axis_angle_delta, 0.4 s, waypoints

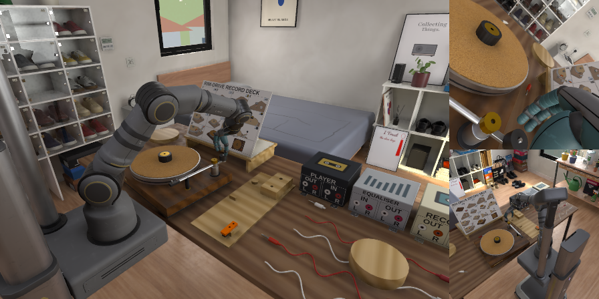R 519 -16 943, 1 0 -100, 26 97 0, 40, tips 13 13 105, 17 65 105, 3 66 105. Base. Camera -176 -659 1417, 67 60 -44, 66 -75 -2

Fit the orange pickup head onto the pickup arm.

position: -0.1 -0.2 0.1; rotation: -0.50 0.21 0.84 0.4; gripper: 4.1; thumb: 0.0 0.0 0.0; index: 0.0 0.0 0.0; middle: 0.0 0.0 0.0
base: -7.7 -6.7 0.2
